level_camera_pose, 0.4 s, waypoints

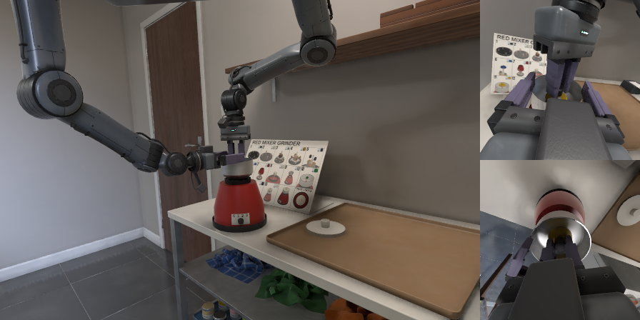R -17 140 964, 0 100 0, 97 0 -25, 23. L -33 123 954, 83 -1 56, 56 0 -83, 94. Base. Camera 365, -1 14 99, 100 5 0
R496535491500600500597500475023 L492531488583499556556500417094 B500500500

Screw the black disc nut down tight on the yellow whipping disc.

R496535491500600500594500466034 L491531488583500556556500417094
